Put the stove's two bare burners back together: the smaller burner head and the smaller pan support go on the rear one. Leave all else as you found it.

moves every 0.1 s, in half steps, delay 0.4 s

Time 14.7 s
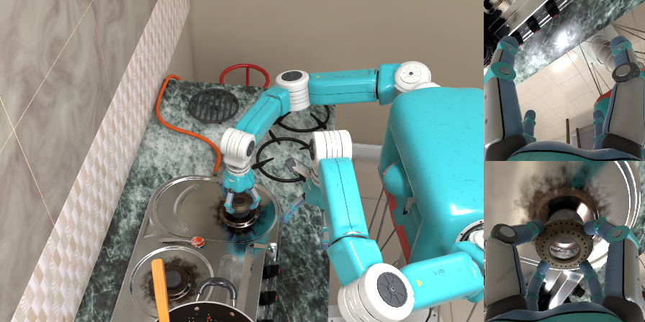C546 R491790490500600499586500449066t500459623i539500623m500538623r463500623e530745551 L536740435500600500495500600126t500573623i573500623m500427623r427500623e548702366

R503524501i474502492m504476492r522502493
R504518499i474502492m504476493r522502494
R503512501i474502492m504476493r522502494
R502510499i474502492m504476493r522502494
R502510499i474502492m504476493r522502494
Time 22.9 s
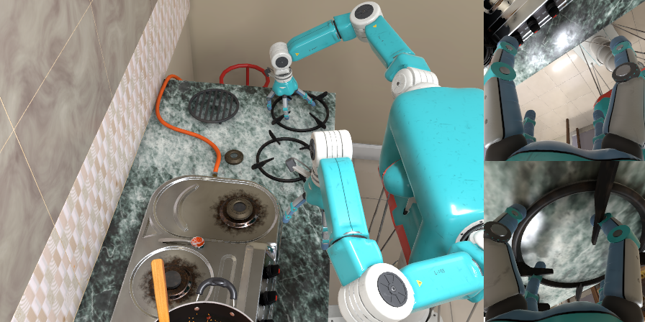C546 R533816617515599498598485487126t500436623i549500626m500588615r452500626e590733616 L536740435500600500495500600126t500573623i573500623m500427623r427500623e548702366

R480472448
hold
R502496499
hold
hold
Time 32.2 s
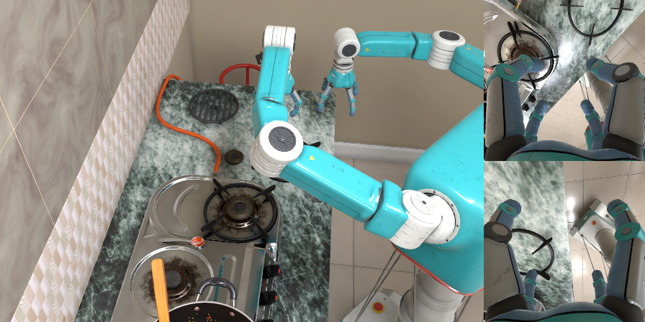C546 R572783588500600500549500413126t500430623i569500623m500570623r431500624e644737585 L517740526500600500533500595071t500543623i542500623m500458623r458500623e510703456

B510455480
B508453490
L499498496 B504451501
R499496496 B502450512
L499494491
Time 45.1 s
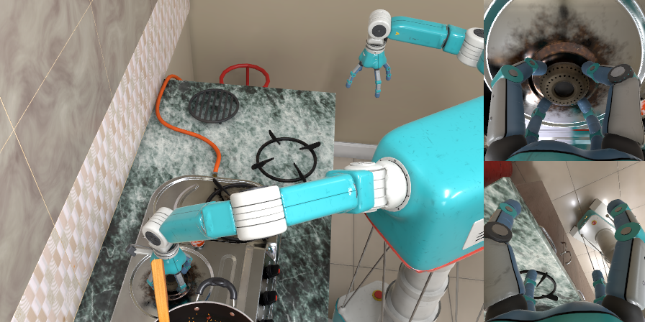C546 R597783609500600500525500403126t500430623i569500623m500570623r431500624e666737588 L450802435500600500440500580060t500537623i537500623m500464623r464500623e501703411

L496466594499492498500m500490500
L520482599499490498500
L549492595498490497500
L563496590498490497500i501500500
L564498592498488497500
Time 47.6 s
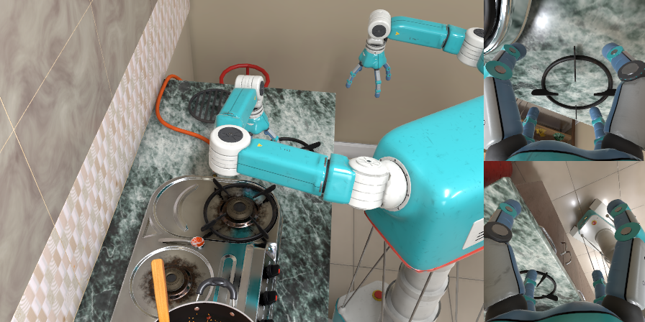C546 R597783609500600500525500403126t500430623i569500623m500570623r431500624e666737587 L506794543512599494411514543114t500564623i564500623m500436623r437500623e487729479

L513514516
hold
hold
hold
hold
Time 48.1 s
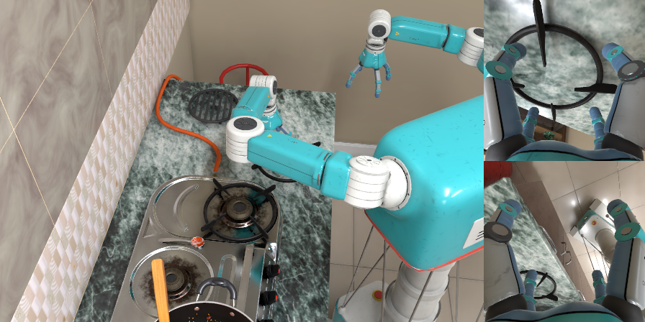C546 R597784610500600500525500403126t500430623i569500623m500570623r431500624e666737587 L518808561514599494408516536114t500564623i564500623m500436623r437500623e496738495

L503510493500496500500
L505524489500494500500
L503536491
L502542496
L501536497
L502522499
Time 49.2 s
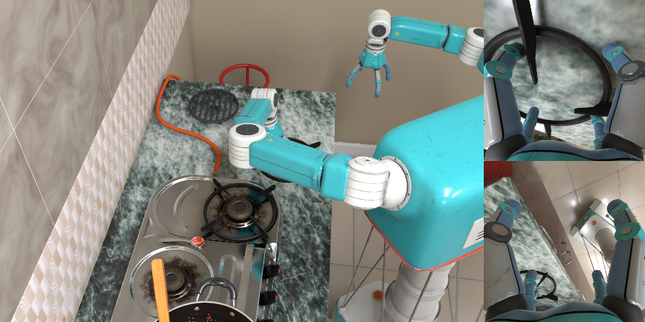C546 R597783609500600500525500403126t500430623i569500623m500570623r431500624e666737587 L519820561515599495407516533114t500564623i564500623m500436623r437500623e497744496

Lt500493500i479500502m500486495r521500502
Lt500481501i479500501m500486495r521500501
Li480500499m500487495r520500499
Li480500498r520500498
Li480500498m500493497r520500498
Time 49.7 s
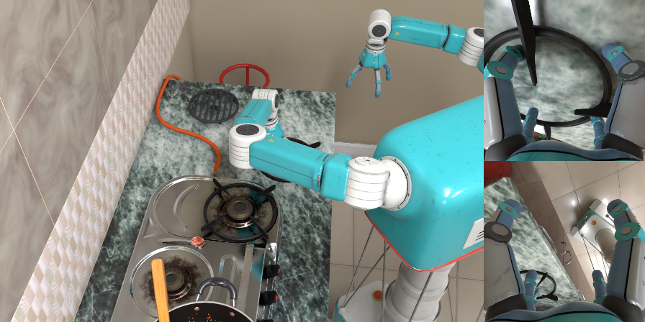C546 R597783609500600500525500403126t500430623i569500623m500570623r431500624e666737587 L519820561514599495407515533118t500564623i557500624m500432623r443500624e497744496

Li480500498m500494497r520500498
hold
hold
L502482499
L498464497
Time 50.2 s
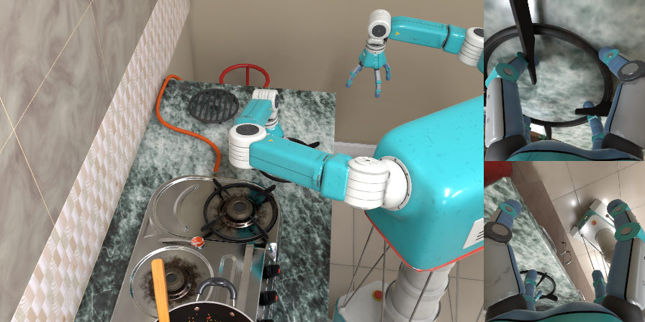C546 R597783609500600500525500403126t500430623i569500623m500570623r431500624e666737587 L519820561514599495407514533126t500559623i548500624m500416617r452500624e497744496

L488436493
L480416484499498498500
L466404477
L458410473499498498500
L471440481
hold
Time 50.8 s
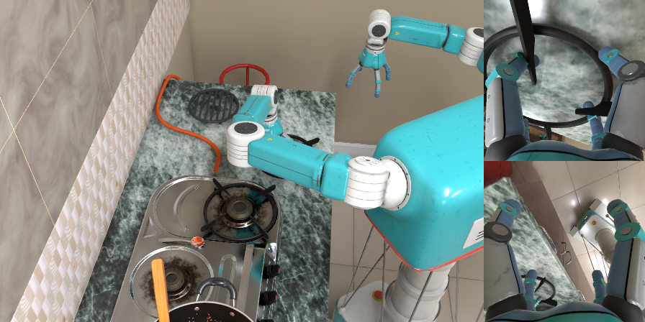C546 R597784609500600500525500403126t500430623i569500623m500570623r431500624e666737587 L518814560514599495407515533126t500559623i548500624m500412615r452500624e496741494

hold
hold
L499476496
L496456491
L479448468502498499500
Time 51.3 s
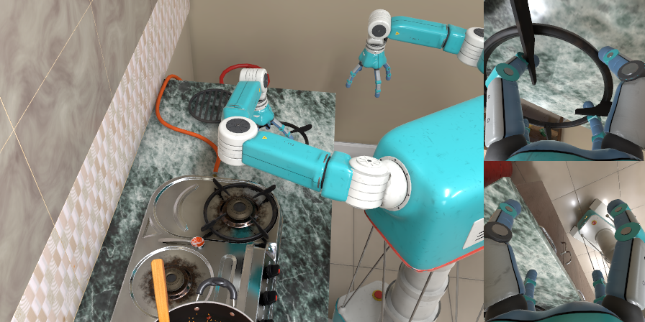C546 R597783609500600500525500403126t500430623i569500623m500570623r431500624e666737587 L511797556514599495406515532126t500559623i548500624m500412615r452500624e491732488

L460456443
L443474422499496498500
L437488412499496498500
L433496410500496500500
L432496408500496500500
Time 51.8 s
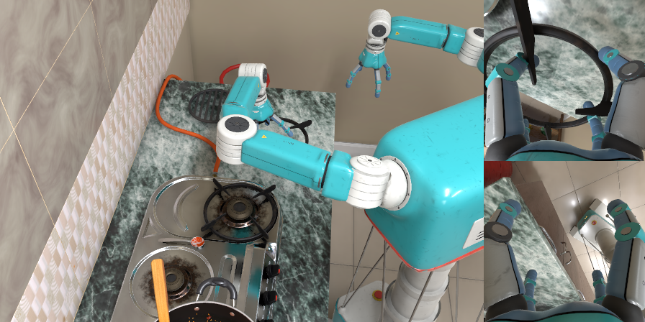C546 R597784610500600500525500403126t500430623i569500623m500570623r431500624e666737587 L509790553514599495406515531126t500559623i548500624m500412615r452500624e490728484

L433496407499496498500
L435496409499496498500
L434496412500496500500
L433496410500494500500
L433496407500494500500
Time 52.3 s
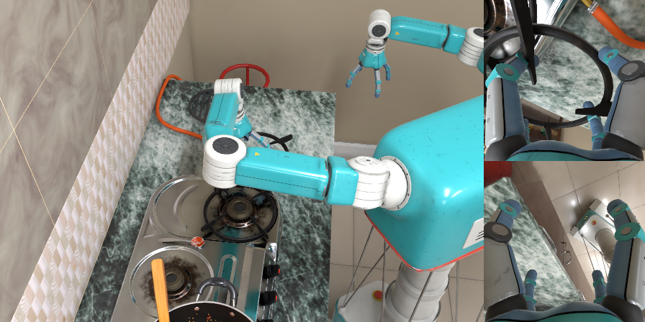C546 R597784609500600500525500403126t500430623i569500623m500570623r431500624e666737587 L494788533515599496405515528126t500559623i548500624m500412615r452500624e484724461

L433496407500496500500
L432496408500496500500
L432496408498494501500
L433496410
L435496409500496500500
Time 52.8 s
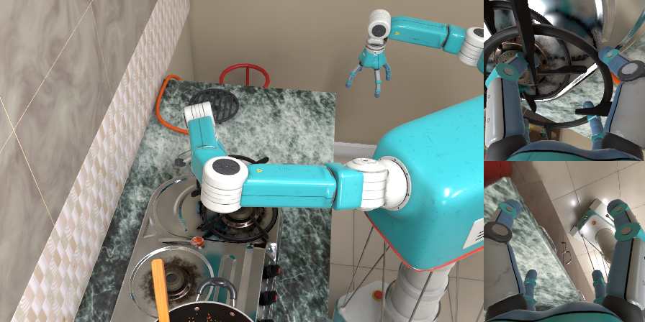C546 R597783609500600500525500403126t500430623i569500623m500570623r431500624e666737587 L474788507515599497404516524126t500559623i548500624m500412615r452500624e485718440

L435496409500494500500
L435496409
L433496410500496500500
L433496410500496500500
L435496409500496500500
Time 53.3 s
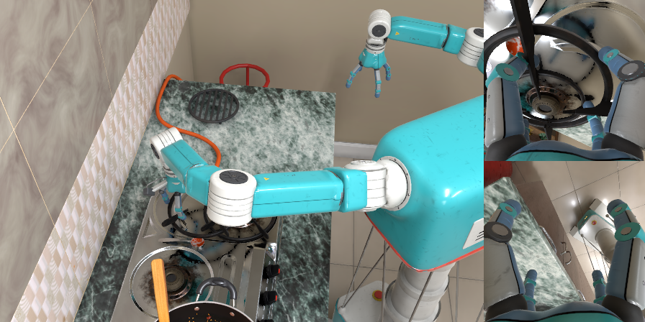C546 R597783609500600500525500403126t500430623i569500623m500570623r431500624e666737587 L458788485515599497403515520126t500559623i548500624m500412615r452500624e489713428

L442498409500496500500
L475502408
L509506410498496501500
L525502426
L521496448
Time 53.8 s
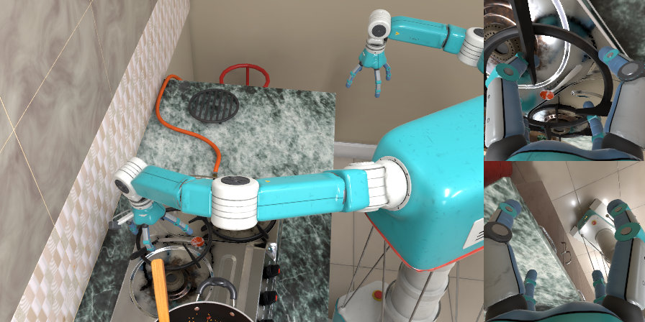C546 R597783609500600500525500403126t500430623i569500623m500570623r431500624e666737587 L440788461515599498403516516126t500559623i548500624m500412615r452500624e490713425

L511496473
hold
hold
hold
hold
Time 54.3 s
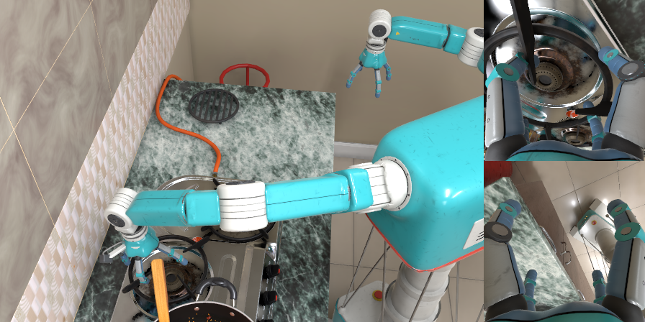C546 R597783609500600500525500403126t500430623i569500623m500570623r431500624e666737587 L438789438515599498402515513126t500559623i548500624m500412615r452500624e494708419

L503512501499500503500
L507530500502500506500
L506542498502500506500
L503546498501500504500
L503538501
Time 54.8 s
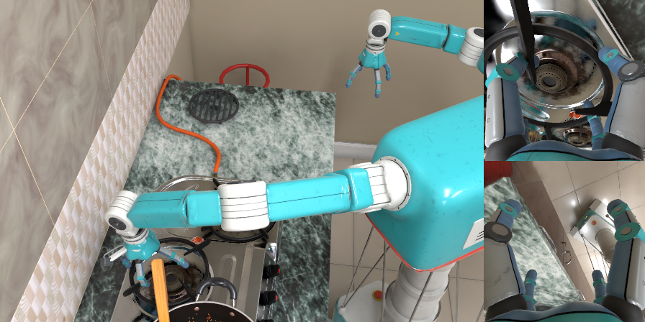C546 R597783609500600500525500403126t500430623i569500623m500570623r431500624e666737587 L439790437515599498402515513126t500559623i548500624m500412615r452500624e495707419

L502524499
L501508497
hold
hold
L503496501t500493501i490500500r510500500
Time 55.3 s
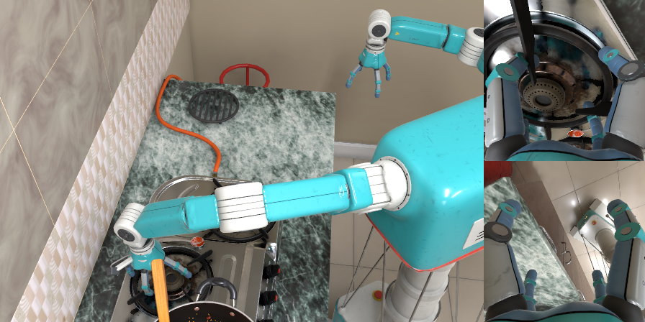C546 R597783609500600500525500403126t500430623i569500623m500570623r431500624e666737587 L440801437511599499401511513126t500559623i548500624m500412615r452500624e493709419

L504494499t500499500i500500501r500500501
L503490498t500501500i501500500r499500500
L502486499t500502500i502500500r498500500
L502476499t500503500i503500500r497500500
L499462498t500505500i510500499m500504502r490500499
L494440499t500503500i517500498m500509505r484500498
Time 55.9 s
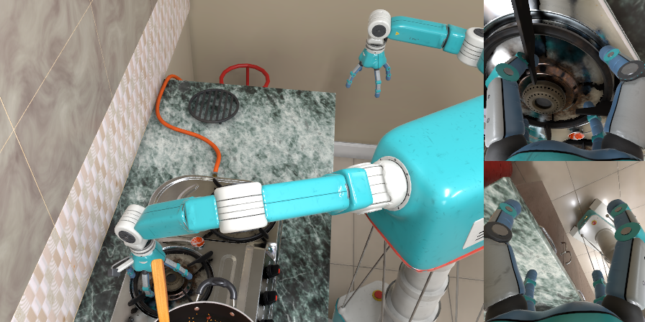C546 R597783609500600500525500403126t500430623i569500623m500570623r431500624e666737587 L440801437511599499402511513126t500560623i549500625m500412615r450500625e493710419

L486420500i513500498m500511506r487500498
L473406499i507500499m500510505r493500499
L463402498m500509504
L456404498m500508503
L455412501m500508502
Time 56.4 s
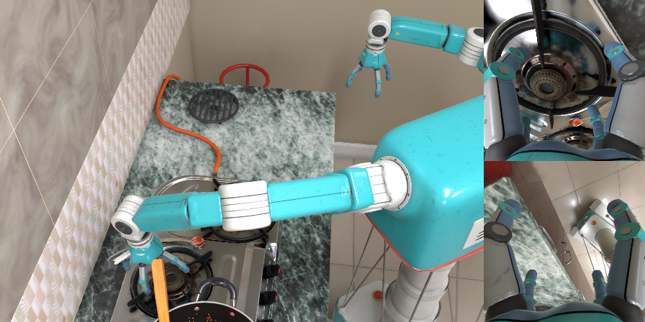C546 R597783609500600500525500403126t500430623i569500623m500570623r431500624e666737587 L439794437511599499402511513126t500566623i558500624m500416617r441500624e495707418

L464432500m500507501
L476454499
L487476499
hold
L502498499501500502500
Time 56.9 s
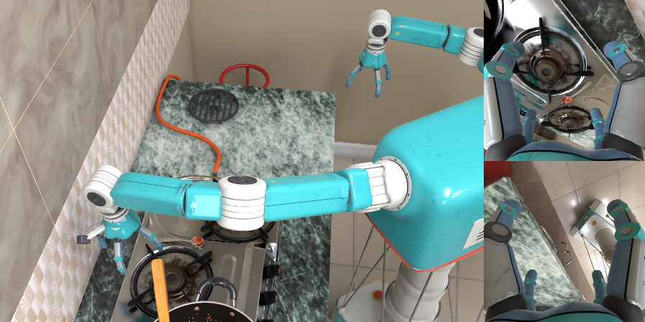C546 R597783609500600500525500403126t500430623i569500623m500570623r431500624e666737587 L428767437511599499401511513121t500566623i566500623m500431623r434500623e493708421

L502498499
hold
hold
hold
hold
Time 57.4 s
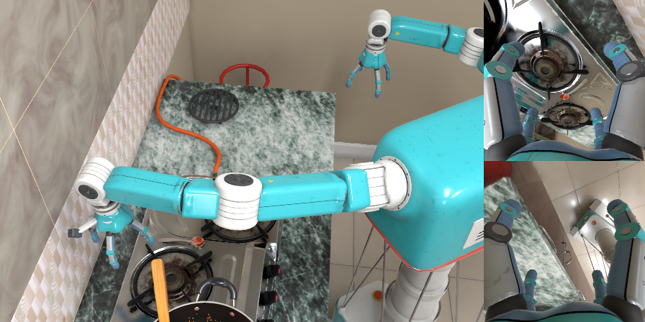C546 R597783609500600500525500403126t500430623i569500623m500570623r431500624e666737587 L425763437510599499401510513118t500566623i566500623m500434623r434500623e491710424

hold
hold
hold
hold
hold
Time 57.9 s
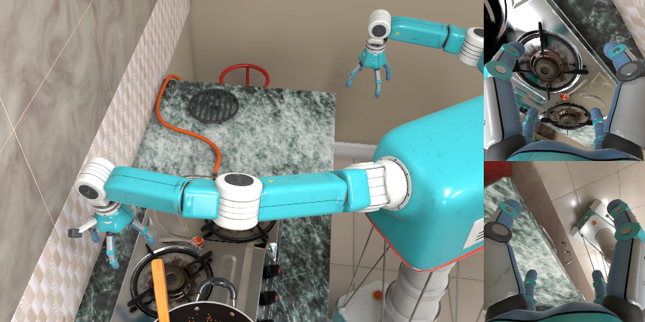C546 R597783609500600500525500403126t500430623i569500623m500570623r431500624e666737587 L425763437510599499401510513118t500566623i566500623m500434623r434500623e491710424

hold
hold
hold
hold
hold
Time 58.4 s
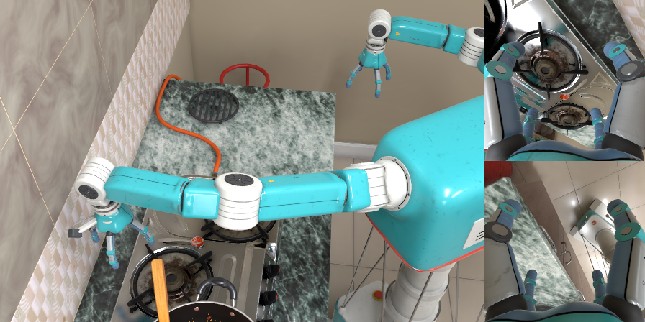C546 R597783609500600500525500403126t500430623i569500623m500570623r431500624e666737587 L425763437510599499401510513118t500566623i566500623m500434623r434500623e491710424

done
